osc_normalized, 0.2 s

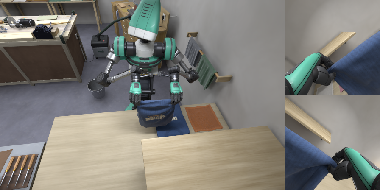R 507 -40 369, 39 0 -92, 92 3 39, 3, tips 20 43 121, 20 63 126, 4 59 125, -12 54 122, -28 56 109. L 497 193 370, 39 1 -92, -92 -3 -39, 5, tips 13 -41 122, 21 -61 125, 4 -62 125, -13 -58 122, -28 -58 109. Base. Camera 1073 -24 1126, -64 1 -77, -1 100 2

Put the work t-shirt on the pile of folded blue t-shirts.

[0.000, 0.000, 0.000, 0.000, 0.000, 0.000, 1.00, 0.000, 0.000, 0.000, 0.000, 0.000, 0.000, 0.000, 0.000, 0.000, 0.000, 0.000, 0.000, 0.000, 0.000, 0.000, 0.000, 0.000, 0.000, 0.000, 0.000, 0.000, 1.00, 0.000, 0.000, 0.000, 0.000, 0.000, 0.000, 0.002, 0.010, 0.002, 0.000, 0.000, 0.000, 0.000, 0.000, 0.000, -0.101, 0.025, 0.172]
